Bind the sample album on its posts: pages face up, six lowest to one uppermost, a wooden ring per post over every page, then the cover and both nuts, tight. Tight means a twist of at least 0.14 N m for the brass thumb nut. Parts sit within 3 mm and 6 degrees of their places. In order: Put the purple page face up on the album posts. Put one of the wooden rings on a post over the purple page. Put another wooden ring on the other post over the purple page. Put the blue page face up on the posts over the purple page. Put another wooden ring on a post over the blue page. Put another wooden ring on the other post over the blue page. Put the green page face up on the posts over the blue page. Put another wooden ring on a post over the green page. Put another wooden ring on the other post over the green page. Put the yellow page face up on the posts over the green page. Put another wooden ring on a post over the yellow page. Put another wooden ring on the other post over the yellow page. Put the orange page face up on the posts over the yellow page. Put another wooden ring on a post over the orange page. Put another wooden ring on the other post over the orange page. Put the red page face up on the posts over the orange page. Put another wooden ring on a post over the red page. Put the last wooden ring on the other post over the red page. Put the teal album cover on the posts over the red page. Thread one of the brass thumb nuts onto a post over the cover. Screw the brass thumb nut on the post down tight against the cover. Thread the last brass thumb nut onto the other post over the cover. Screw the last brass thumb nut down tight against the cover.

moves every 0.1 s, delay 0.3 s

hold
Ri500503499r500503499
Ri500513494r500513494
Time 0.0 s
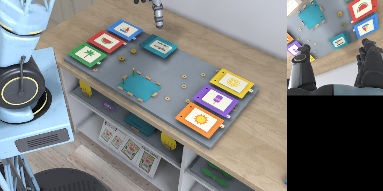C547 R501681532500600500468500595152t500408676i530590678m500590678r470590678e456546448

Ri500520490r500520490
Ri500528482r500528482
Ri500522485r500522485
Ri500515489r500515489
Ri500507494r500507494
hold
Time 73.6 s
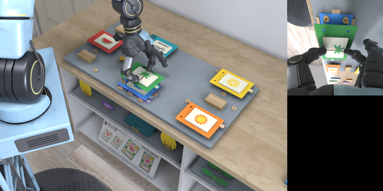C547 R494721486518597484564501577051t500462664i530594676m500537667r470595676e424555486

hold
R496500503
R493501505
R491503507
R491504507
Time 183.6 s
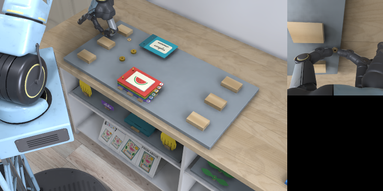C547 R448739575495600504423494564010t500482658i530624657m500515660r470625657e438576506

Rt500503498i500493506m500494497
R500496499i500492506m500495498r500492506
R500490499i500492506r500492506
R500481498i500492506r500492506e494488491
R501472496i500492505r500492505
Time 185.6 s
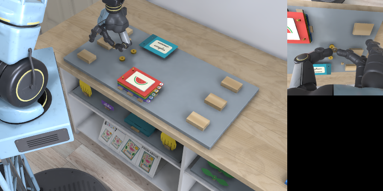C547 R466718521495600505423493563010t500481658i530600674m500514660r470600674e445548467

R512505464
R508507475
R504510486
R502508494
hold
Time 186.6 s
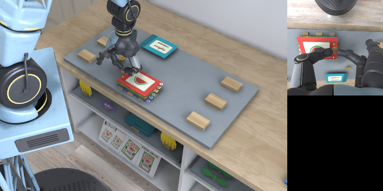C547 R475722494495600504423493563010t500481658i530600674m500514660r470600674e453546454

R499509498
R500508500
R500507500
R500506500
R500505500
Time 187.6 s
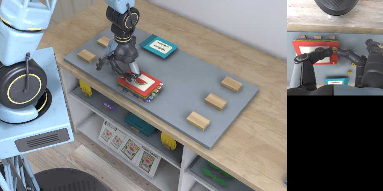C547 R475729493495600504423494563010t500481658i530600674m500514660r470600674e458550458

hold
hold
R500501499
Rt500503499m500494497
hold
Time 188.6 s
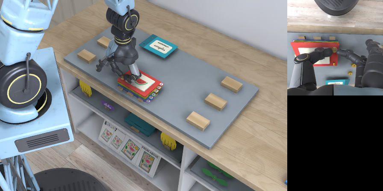C547 R475730493495600504423494563010t500481658i530600674m500514660r470600674e459551459

Rt500498500m500502500
Rt500497500i500506497m500504500r500506497
Rt500496500i500514491m500506500r500515491
Ri500516490r500516490
Ri500515489r500514490
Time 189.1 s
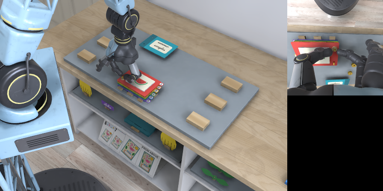C547 R475730493495600504423494563012t500480658i530600674m500515660r470600674e458551459

R500496500i500511492m500501500r500511491
R500490501i500509493r500508493
R500487509500499500500
R501489522500498500500e488497506
R502492537500497500500t500501500e490502516
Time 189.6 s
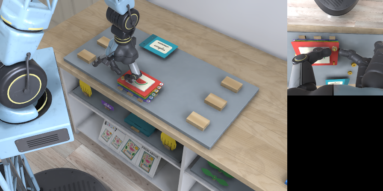C547 R475729493495600504423494563021t500477658i530620660m500521660r470620661e458550459

R503495549500496500500r500501499e493507523
R504498555500495500500
R504500557500495500500
R503500557500495500500
R503500557500496500500
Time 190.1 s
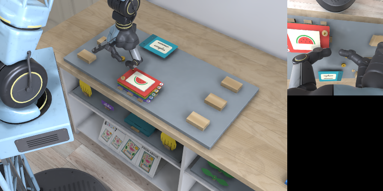C547 R475724509495600504420494560020t500477658i530624657m500521660r470624657e453550463

R503500558501496500500
R503500558501495500500
R503503555501495500500e500519529
R503507552501496500500e500521530
R502512544501497500500e503522527
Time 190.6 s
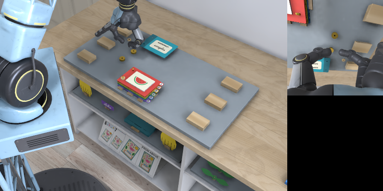C547 R476724539494600503415494553020t500478658i530624657m500521660r470625657e453558477

R503516533501497499500e506522523
R502519521501497499500e506519518
R501519511
R500514503
hold
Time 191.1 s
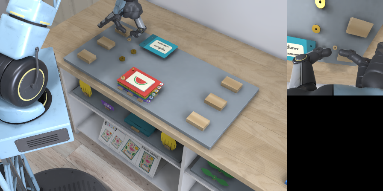C547 R477730561494600502412494547020t500478658i530624657m500521660r470625657e454569492

hold
hold
R500500500
hold
R500501500
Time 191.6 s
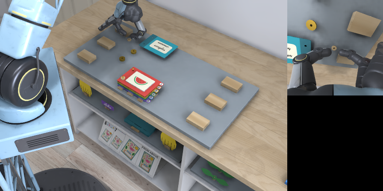C547 R477734563495600503412494546020t500478658i530624657m500521660r470625657e456573495

R500503500
R500505499
R500507499
R500508500
R500507500t500503500m500496500
R500506500t500505500m500495500
R500504499m500495500
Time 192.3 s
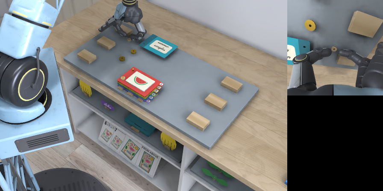C547 R477737563495600503412494546020t500478658i530624657m500521660r470625657e456574496

Rt500504500m500495500
R500501500t500503500m500495500
Rt500499500m500499499
Rt500500498i500497502m500496497r500497503
Rt500501498i500493506m500495496r500493506
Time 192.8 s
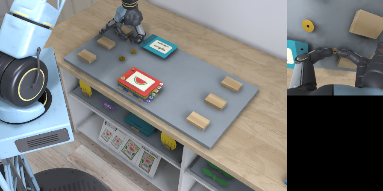C547 R477739563495600503412494546011t500482658i530624657m500516660r470625657e457576497

Rt500503498i500493506m500494497r500493506
R500499500t500503499i500492506m500495498r500492506
R500495500i500492506r500492506
R500489499i500492506r500492506
R500480498i500492505r500492505
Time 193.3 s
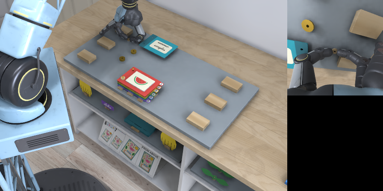C547 R477739563495600503412494546011t500481657i530619662m500515660r470619661e457576498

R500472496500501500500i500492505r500492505
R501464488500503500500r500493504
R503462477500504501500i500494503r500493504
R505468462499505501500e491471468
R506479451499505500500
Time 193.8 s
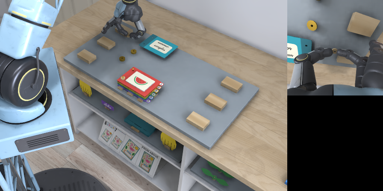C547 R477732562495600504412494547010t500481658i530607670m500515660r470608670e455571494

R505490446499505500500
R506496444500505500500
R506499443500505501500
R505500444499505501500
R505501447499505500500
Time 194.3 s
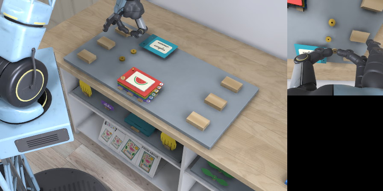C547 R480719543495600504416494554010t500481658i530601673m500515660r470601673e452557477

R505502452499504500500e499490479
R504503458499504500500e500493484
R503504466499503500500e502496488
R503508478e506500495
R502510488500501500500e507503501
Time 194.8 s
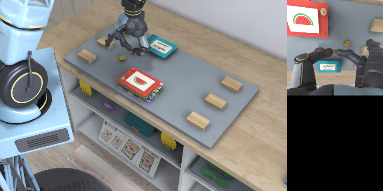C547 R483719515495600505421493561010t500481658i530601673m500515660r470601673e453550463

R501507495
hold
hold
hold
R498504498
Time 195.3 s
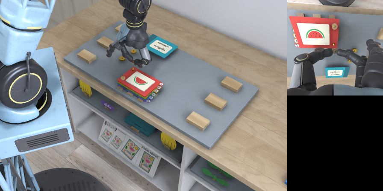C547 R485722505495600505423493563010t500481658i530601673m500515660r470601673e456550460

R497508495
R497510496
R499509498
R500508499
R500507500
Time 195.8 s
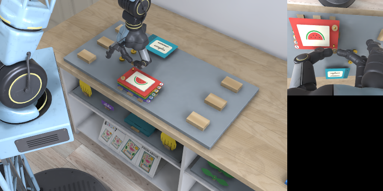C547 R484724504495600504423494563010t500481658i530601673m500515660r470601673e456550461

R500506500
R500505500
R500506499
R500506500
hold
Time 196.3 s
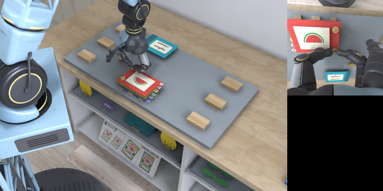C547 R484728504495600504423494563010t500481658i530601673m500515660r470601673e459553463

R500501500
hold
hold
hold
hold
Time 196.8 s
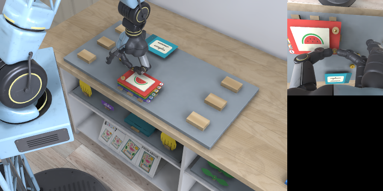C547 R484730504495600504423494563010t500481658i530601673m500515660r470601673e461554464

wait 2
R500501500
hold
R500500500
hold
Ri500499501m500497499
Rt500501500i500499500m500499500
R500499500t500499500i500500499m500501500
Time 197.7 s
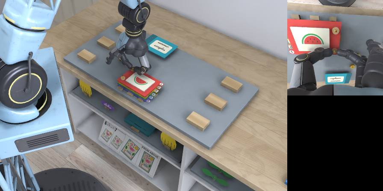C547 R484730504495600504423494563010t500481658i530601673m500515660r470601673e461554464

Ri500501500
Rt500498500m500501500
Rt500496500i500509495m500504500r500509495
Ri500515490m500505500r500515490
R500499500t500501500i500516489m500501500r500516489
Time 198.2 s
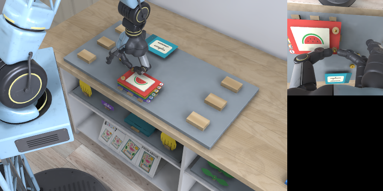C547 R484730504495600504423494563012t500481658i530602673m500515660r470601673e461554464

R500494500500501500500t500498500i500513490m500503500r500515489
R501488501500502500500t500495500i500509493m500506500
R505486507499510500500t500491501i500507495m500509500r500507495
R511488516499519500500t500488502m500511500
R515492524499525500500t500488501m500512501
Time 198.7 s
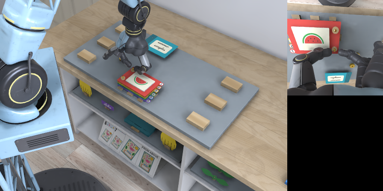C547 R484729504495600505423494564018t500478658i530619661m500519660r470620661e460553464

R517495526499527500500t500488506m500512506
R517497525499527500500t500488510m500511510r500501499
R517499526500526499500t500489514m500507512r500502498
R517499526500526499500t500489512m500510512e490509524
R517499526499526499500t500490508m500512508
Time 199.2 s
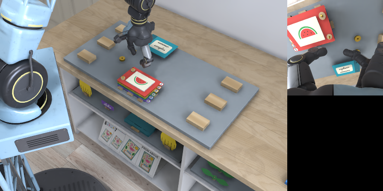C547 R490724513497600504452495587050t500463661i530625657m500536664r470623658e455553468

R517499526499526500500t500489503m500513504
R517500525499526500500t500489501m500512501
R517500525500526499500t500489499m500511500
R516501526500526499500t500488500m500511500
R516501526500526499500
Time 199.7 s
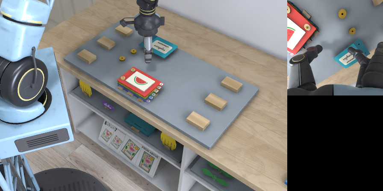C547 R498723527499600504497496600085t500445676i530624657m500554678r470623659e451558480

R517502525499526500500
R516502525499526500500
R515504524500524500500e494519525
R511507517500518500500
R507510510500511500500
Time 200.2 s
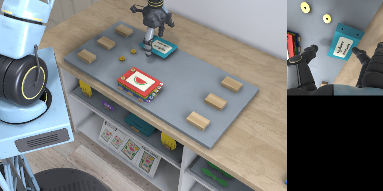C547 R507724540501600502543498590110t500432676i530624657m500566678r470623659e447565492

R503508504500505499500
hold
R500499500501500500500
R500499499
hold
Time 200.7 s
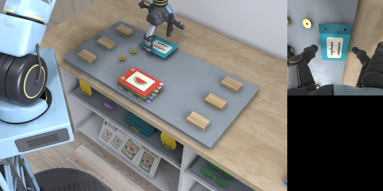C547 R511728547501600501564499577111t500432676i530624657m500566678r470623659e446573501

hold
hold
R500504500
R500508500
R500510500
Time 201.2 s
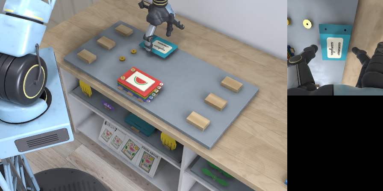C547 R510728547501600502563498577111t500432676i530624657m500566678r470623659e446573500

R500509500t500503499m500498500r500502498
R499507500t500506499m500495500
R499506500
Rt500503500m500495500
R500501499m500496500
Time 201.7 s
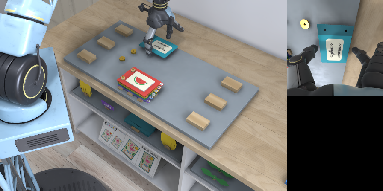C547 R510731547501600502563498577109t500433676i530624657m500565678r470622659e448575502

R501500500t500502500
Rt500503500m500498500
Rt500501500m500496500
Rt500504501i500498502m500490500r500500499
Rt500508501i500493506m500484500r500496503
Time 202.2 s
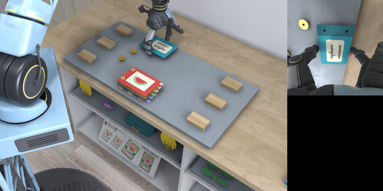C547 R510733547501600502563498577099t500437676i530624657m500559678r470622659e448576502

Rt500510501i500492506m500484500r500493506
Ri500492507m500487500r500493505
Rt500507500i500492506m500491500r500495504
R500498499t500505500i500492506m500493500
R500496499t500504500m500495500r500497502
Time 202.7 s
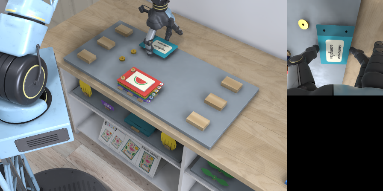C547 R511733547501600502563498577095t500438676i530617663m500556678r470614666e448576502

R500494500t500503500i500498501m500496500r500502499
Ri500501499m500497500r500504497
R500498500t500502500i500503497r500505496
Rt500503500i500503497m500496500r500505496
Rt500504500i500502498m500494500r500502498
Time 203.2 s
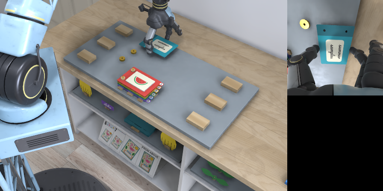C547 R511731547501600502563498577096t500438676i530609669m500557678r470610669e448575502

Rt500505500i500500501m500493500r500498501
R499495500i500497503r500495503
R499488499i500495504r500493504
R498480493i500498501r500494504
R497475485
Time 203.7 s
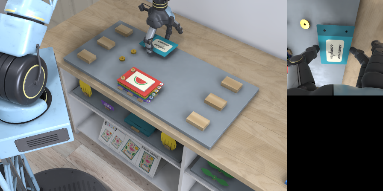C547 R511731547501600502563498577096t500438676i530613666m500557678r470613666e448575502

R493477471i500500499
R488482458t500504500i500498501
R485490447e493475472
R484495444i500498501e495478472
R484499443499500501500e498481472
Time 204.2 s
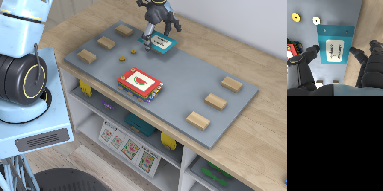C547 R508721538501600502563498577096t500438676i530609669m500557678r470607670e444567495

R485499443e500482472
R485500444499500501500i500501500r500501499e501483473
R485501446e502485474
R487502451e502489477
R489502458
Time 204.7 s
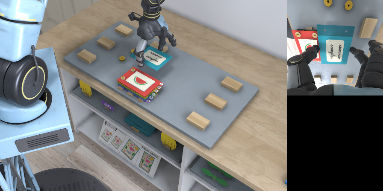C547 R501719510501600502563498577096t500438676i530606670m500557678r470607670e443555479

R491504468
R493507476
R496506486
hold
hold
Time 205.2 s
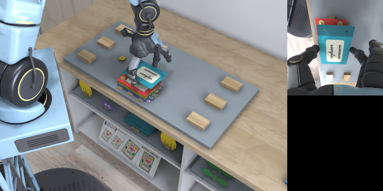C547 R496720488500600502563498577096t500438676i530608670m500557678r470608669e445549467

hold
R496500502
R493501504
R491502507
R491503507
